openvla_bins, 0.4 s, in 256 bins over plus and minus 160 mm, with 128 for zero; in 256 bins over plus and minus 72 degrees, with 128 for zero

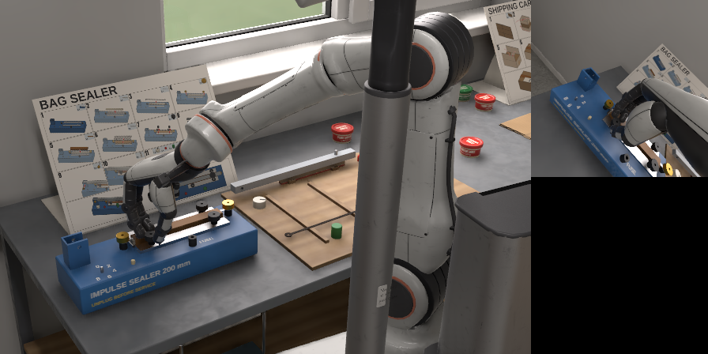R -218 103 1487, -7 86 51, -78 -36 51, 15, tips 22 49 176, 34 86 178, 9 85 178, -14 57 91, -30 56 83. Base. Camera 887, 1 -88 -47

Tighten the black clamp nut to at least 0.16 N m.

128 128 127 127 137 133 0 128 129 128 128 128 128 128 127 128 128 128 124 128 129 125 128 128 128
